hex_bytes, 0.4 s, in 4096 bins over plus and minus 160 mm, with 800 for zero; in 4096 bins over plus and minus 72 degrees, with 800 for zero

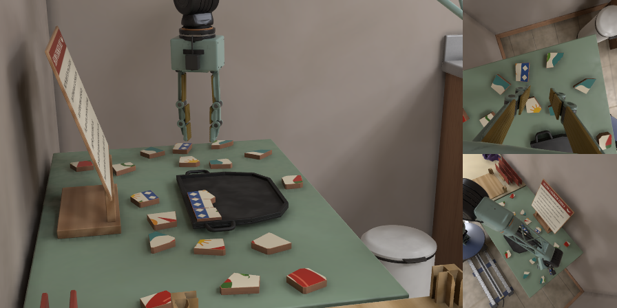R -85 469 1678, 0 100 0, 98 0 -21, 56. Base. Camera 539, 0 30 95, 100 1 0

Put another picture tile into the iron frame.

800800800800800800AF0B2659B842
